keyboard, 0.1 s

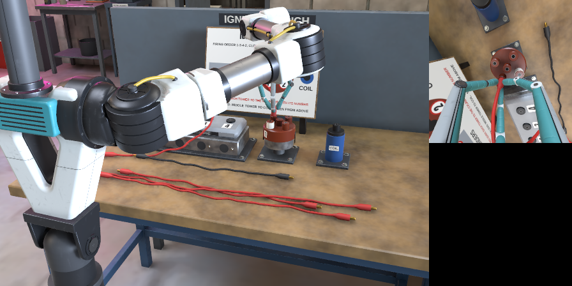R 175 541 1372, 3 98 17, -94 9 -33, 11, tips 0 -12 197, 9 6 198, -11 6 198. Base. Camera 699, -2 43 90, 100 4 0

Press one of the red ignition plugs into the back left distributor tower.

> a2 r9 s5 z13 thumb 0 -4 1 index 5 4 1 middle -5 3 1
